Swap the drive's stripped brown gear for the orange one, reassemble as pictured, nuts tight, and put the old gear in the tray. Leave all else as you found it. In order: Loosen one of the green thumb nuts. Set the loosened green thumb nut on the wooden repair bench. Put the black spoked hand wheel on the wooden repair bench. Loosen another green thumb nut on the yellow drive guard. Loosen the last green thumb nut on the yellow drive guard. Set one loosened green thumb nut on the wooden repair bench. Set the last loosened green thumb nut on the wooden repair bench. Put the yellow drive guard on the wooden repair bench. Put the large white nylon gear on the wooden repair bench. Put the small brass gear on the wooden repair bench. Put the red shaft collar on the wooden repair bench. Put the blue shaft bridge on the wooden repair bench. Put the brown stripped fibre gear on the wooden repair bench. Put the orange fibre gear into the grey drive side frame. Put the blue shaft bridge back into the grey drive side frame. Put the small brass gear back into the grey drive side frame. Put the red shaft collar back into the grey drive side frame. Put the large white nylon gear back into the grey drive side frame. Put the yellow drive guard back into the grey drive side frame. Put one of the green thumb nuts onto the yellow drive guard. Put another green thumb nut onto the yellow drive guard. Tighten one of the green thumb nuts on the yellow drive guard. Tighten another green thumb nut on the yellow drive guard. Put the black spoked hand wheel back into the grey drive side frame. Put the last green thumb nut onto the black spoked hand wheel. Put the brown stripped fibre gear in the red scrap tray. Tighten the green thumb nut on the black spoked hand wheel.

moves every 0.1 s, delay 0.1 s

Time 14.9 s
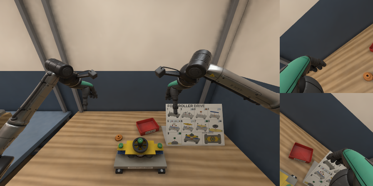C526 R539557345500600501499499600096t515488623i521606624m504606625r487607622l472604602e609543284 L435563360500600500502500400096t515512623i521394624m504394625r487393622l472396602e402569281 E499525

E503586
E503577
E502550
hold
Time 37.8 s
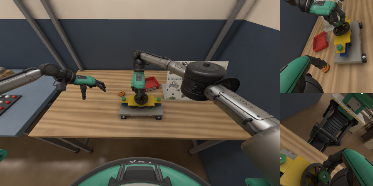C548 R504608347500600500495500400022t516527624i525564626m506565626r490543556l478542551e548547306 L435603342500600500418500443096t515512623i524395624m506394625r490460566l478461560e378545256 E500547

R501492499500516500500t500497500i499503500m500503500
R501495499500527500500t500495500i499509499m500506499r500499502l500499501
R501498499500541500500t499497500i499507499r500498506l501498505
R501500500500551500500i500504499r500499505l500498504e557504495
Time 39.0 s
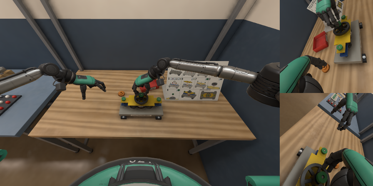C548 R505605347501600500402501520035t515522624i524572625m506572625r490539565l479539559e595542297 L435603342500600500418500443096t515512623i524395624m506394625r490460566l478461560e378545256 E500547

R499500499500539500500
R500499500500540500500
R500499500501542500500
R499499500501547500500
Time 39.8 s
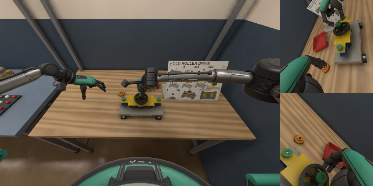C548 R504605347500600500491500600035t515522624i524572625m506572625r490540566l479539560e588542301 L435603342500600500418500443096t515512623i524395624m506394625r490460566l478461560e378545256 E500547

R500500499500555498500
R500500499500555498500e450509510
R500501498499552498500e453498508
R500505499499536499500
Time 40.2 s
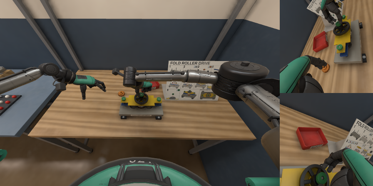C548 R504605347499600501564500576035t515522624i524572625m506572625r490540566l479539560e570546306 L435602342500600500418500443096t515512623i524395624m506394625r490460566l478461560e378545256 E500547

R500510499499518499500e482502501
R501509498
R501503499
R501501499500500500500
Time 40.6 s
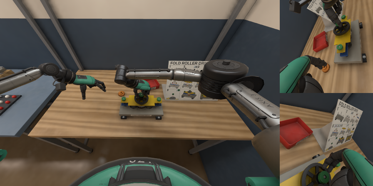C548 R504608346500600500586500550035t515522624i524572625m506572625r490540566l479539560e561546307 L435603342500600500418500443096t515512623i524395624m506394625r490460566l478461560e378545256 E500547

hold
hold
Rt500502500i500499500m500499500
Rt500504500i500496500m500496500
Rt500504500
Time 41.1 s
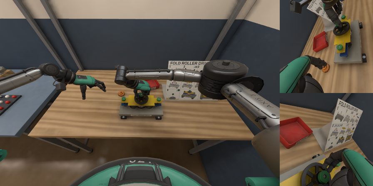C548 R505608346500600500586500550034t515522624i524572625m506572625r490540566l479539560e561546307 L435603342500600500418500443096t515512623i524395624m506394625r490460566l478461560e378545256 E500547

Rt500504500i500496500m500496500
Rt500504500i500496500m500496500
Ri500496500m500496500
Rt500498500i500496500m500496500
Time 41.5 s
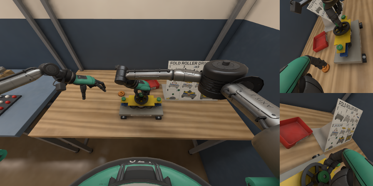C548 R504608346500600500586500550025t515527624i524567625m506567625r490540566l479539560e561546307 L435603342500600500418500443096t515512623i524395624m506394625r490460566l478461560e378545256 E500547

Rt500498500i500496500m500496500
Rt500503500i499499500m501500500
Rt501511498i499497499m500498499r500500499l500500498
Rt501517496i498494498m500495498r500500497l501500497
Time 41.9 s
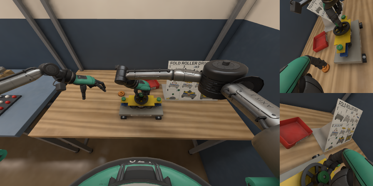C548 R505608346500600500586500550023t515526624i524564625m506563625r490540566l479539560e561546307 L435603342500600500418500443096t515512623i524395624m506394625r490460566l478461560e378545256 E500547

Rt501518495i499492498m499493497
R500500500500498500500i499491497m500491497r500500497l501501497
R500500500500480500500r500500497
R501499501500458500500l500500498
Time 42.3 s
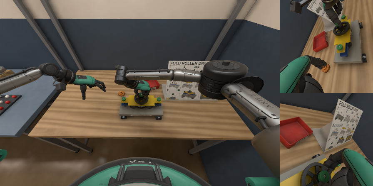C548 R504608346500600500586500551020t515529624i524564625m506564625r490540563l479539557e561546307 L435603342500600500418500443096t515512623i524395624m506394625r490460566l478461560e378545256 E500547

R501499500499445500500r500500497l500500498e545482495
R500500500499443500500
R500500500499443501500t502517495r500501497l500501498e548485487
R500500500499443501500
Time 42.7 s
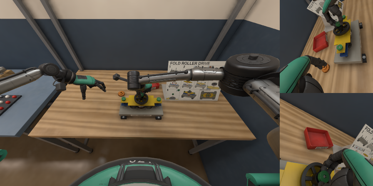C548 R504608347501600500533500594020t515528624i524564625m507563625r490540560l479540554e577540305 L435603342500600500418500443096t515512623i524395624m506394625r490460566l478461560e378545256 E500547

R500500499499443501500e541487483
R500501499499445501500t501517495r500501498l500501498
R500501499499451501500e517484491
R501500499499459501500
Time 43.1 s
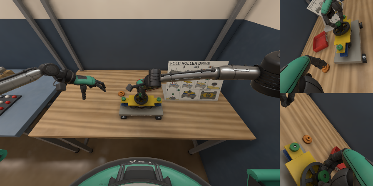C548 R504608347502600500454501589020t516529624i524564625m507563625r490541557l478541552e592535299 L435603342500600500418500443096t515512623i524395624m506394625r490460566l478461560e378545256 E500547

R501501499499464501500m499492497r499501499
R501501499499466501500
R501500499499467501500
R500501499499467501500e498524501
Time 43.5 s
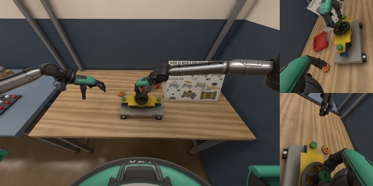C548 R505608347502600501414501551019t516529624i524564625m506563625r490542556l478542551e595531298 L435603342500600500418500443096t515512623i524395624m506394625r490460566l478461560e378545256 E500547

R500501499498465500500e493538502
R500500499498457500500e483541505
R500501499498449501500
R500501499499444501500
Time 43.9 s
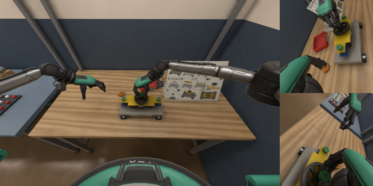C548 R504608347502600500400502500019t516529624i524564625m506563625r490542556l478542551e591544299 L435603342500600500418500443096t515512623i524395624m506394625r490460566l478461560e378545256 E500547

R500500499499443500500
R500500498499443500500e439498517
R501500499499442500500t500516495r500501500
R501500499500442499500
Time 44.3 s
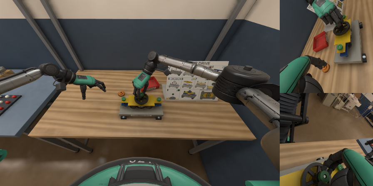C548 R504608347500600500431500428019t515529624i524564625m506563625r490542556l478542551e571548305 L435603342500600500418500443096t515512623i524395624m506394625r490460566l478461560e378545256 E500547

R501499499500446499500
R501499499500466498500
R501499499500487498500
hold
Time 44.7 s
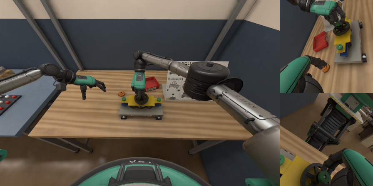C548 R505608346500600500494499400020t515528624i524563625m506562625r490543556l478542551e549547306 L435603342500600500418500443096t515512623i524395624m506394625r490460566l478461560e378545256 E500547

hold
Rt501514496i499495499m500495498
R501499500501502499500t501505499i500499500m500498499
R501496500501505499500t500499500i500501500m500501500
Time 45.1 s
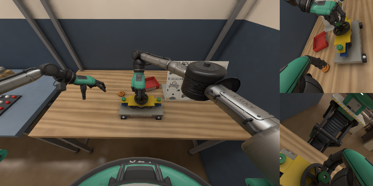C548 R504608346500600499497499400020t514528624i524563625m506562625r490543556l478542551e547547306 L435603342500600500418500443096t515512623i524395624m506394625r490460566l478461560e378545256 E500547

R501493500501508500500t500499500i500501500m500501500
R501491500501512500500t500499500i500502500m500502500
R501492500500519500500t501498500i500503500m500502500e521496503
R500496500500533500500t501495500i500506500m500507500r500499501l500499501e536498501
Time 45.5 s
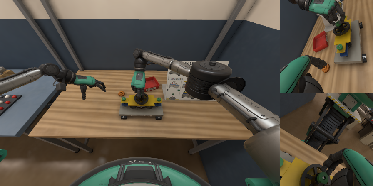C548 R504606346501600500486500401024t514526624i524564625m506564625r490543556l478542551e552546306 L435603342500600500418500443096t515512623i524395624m506394625r490460566l478461560e378545256 E500547

R500499501501546500500t501496500r500500503e553503497
R501500501501553500500i500504500r500499504l501498505
R501500500501555500500i500502500m501502500r500498507l501499504e561503487
R501500499501555501500l501498504
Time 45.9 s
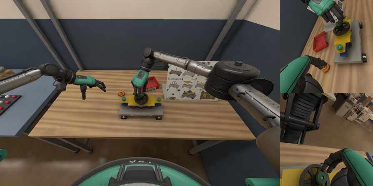C548 R505605347502600500433501425034t515522624i524570625m506571625r490542559l478540553e570547305 L435603342500600500418500443096t515512623i524395624m506394625r490460566l478461560e378545256 E500547

R500499499501554501500i500501500r500499504l500499504e551494482
R500499500501552501500r500500502l500500504
R499499500501549501500r500500502
R499500500501545501500e522480490
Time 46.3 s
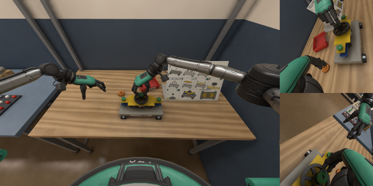C548 R505605347502600500400502493035t515521624i524571625m507571625r490540564l478539558e591544299 L435603342500600500418500443096t515512623i524395624m506394625r490460566l478461560e378545256 E500547

R500500499501541501500
R500499499501539500500e508488496
R499499499501539500500
R499500500501541500500
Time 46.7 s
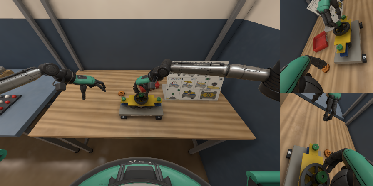C548 R505605346501600499414501552035t515521624i524572625m507571625r490540566l478539560e597537296 L435602342500600500418500443096t515512623i524395624m506394625r490460566l478461560e378545256 E500547

R500500500501544500500
R500499501501549500500
R499499501501552500500e471508515
R499499500501554499500
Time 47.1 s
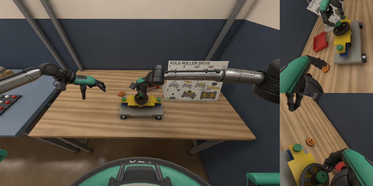C548 R505605346500600499462501592035t515521624i524572625m507572625r490540566l478539560e594540298 L435602342500600500418500443096t515512623i524395624m506394625r490460566l478461560e378545256 E500547

R499499500501555498500
R499500500500555498500e452511515
R499500499500554499500
R500500499500554499500e451505509
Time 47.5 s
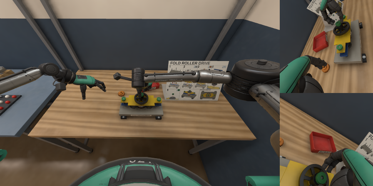C548 R505605347500600500538500593035t515521624i524572625m507572625r490540566l478539560e578544304 L435602342500600500418500443096t515512623i524395624m506394625r490460566l478461560e378545256 E500547

R500503498500547499500e459498506
R500507499500529498500
R500510499499512499500
R501508499
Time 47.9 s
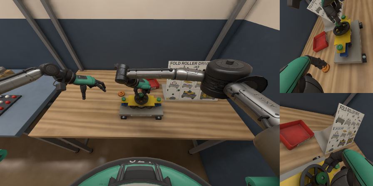C548 R504606347500600501585499553035t515521624i524572625m507572625r490540566l478539560e562546307 L435603342500600500418500443096t515512623i524395624m506394625r490460566l478461560e378545256 E500547

hold
hold
hold
Rt500505500i500497500m500496500
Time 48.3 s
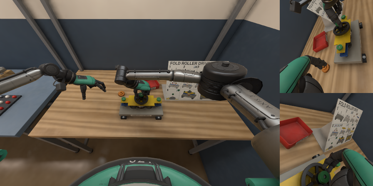C548 R504608346500600500586500550035t515521624i524572625m507572625r490540566l478539560e561547307 L435603342500600500418500443096t515512623i524395624m506394625r490460566l478461560e378545256 E500547

Ri500496500m500495500
Rt500505500
Rt500505500i500496500m500495500
Rt500504500i500496500m500495500
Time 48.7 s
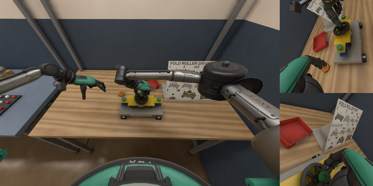C548 R505608346500600500586500550026t515526624i524568625m507567625r490540566l478539560e561547307 L435603342500600500418500443096t515512623i524395624m506394625r490460566l478461560e378545256 E500547

Rt500499500m500495500
Rt500499500i500496501m499500500
Rt500504499i499500500m500498499
Rt501512497i499498499m500496498r500500499l501500499
Rt501515497i499496498m500494498r500500497l501500497
R500499500500492500500t501513497i499495498
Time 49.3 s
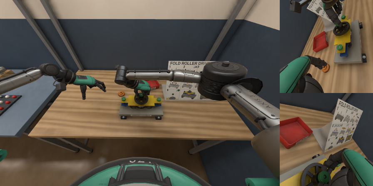C548 R504608346500600500586500550022t515527624i524565625m506564625r490540566l479539560e561547306 L435603342500600500418500443096t515512623i524395624m506394625r490460566l478461560e378545256 E500547

R500499500500471500500m499493498r500500497e522488500
R501500501500452500500r500500497l501500498
R501500500499444500500i500494499l501500498e545481494
R501499500499443500500t500514496m500493497r500500497l500500498
